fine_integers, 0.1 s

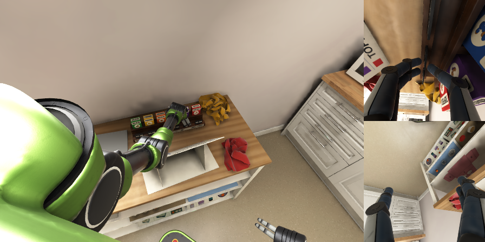R 367 -240 122, 32 17 -93, -1 98 18, 126, tips 0 -75 146, 12 74 147, -12 74 147. L 703 379 74, 25 -25 -93, 67 74 -2, 12, tips 0 15 145, 12 -14 147, -12 -14 146. Base. Head 32 52. Camera 98 41 975, 52 33 -79, 53 -85 0
36704,-24012,12187,294,28087,2498,12610,0,-7486,14559,1152,7364,14673,-1151,7365,14673,70252,37926,7407,10068,26151,-2071,1181,0,1484,14547,1152,-1404,14650,-1151,-1411,14635,0,0,0,5592,9083

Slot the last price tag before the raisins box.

36687,-24036,12194,294,28089,2503,12610,0,-7483,14560,1152,7360,14675,-1152,7360,14675,70137,37909,12521,9893,26221,-2054,1372,0,1738,14546,1152,-1609,14648,-1152,-1617,14633,-13,5,1,5576,9083
